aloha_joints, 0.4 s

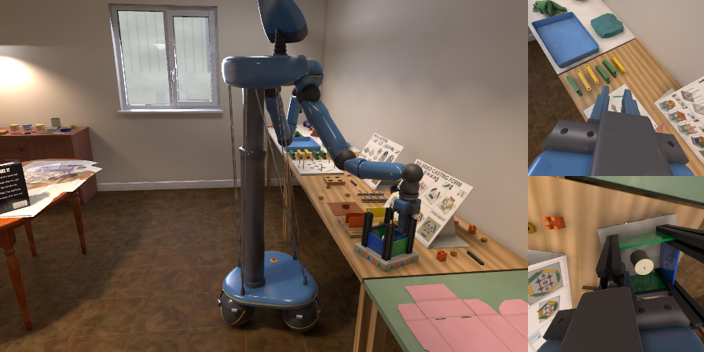R joints 77 39 62 0 -101 9, 205 -777 917, -1 0 -100, -100 -6 1, 11. L joints 30 20 142 0 -112 0, 481 448 1195, 66 38 -65, 50 -87 0, 26. Torso joints 714. Base. Camera -758 -1672 1523, 37 87 -31, 92 -39 1
[0.527, 0.350, 2.473, 0.004, -1.957, 0.000, 0.28, 1.350, 0.680, 1.074, -0.007, -1.757, 0.158, 0.12, 0.714, 0.000, 0.000, 0.000]

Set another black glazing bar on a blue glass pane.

[0.522, 0.350, 2.474, -0.001, -1.959, 0.000, 0.28, 1.350, 0.680, 1.045, -0.007, -1.726, 0.158, 0.00, 0.714, 0.000, 0.000, 0.000]
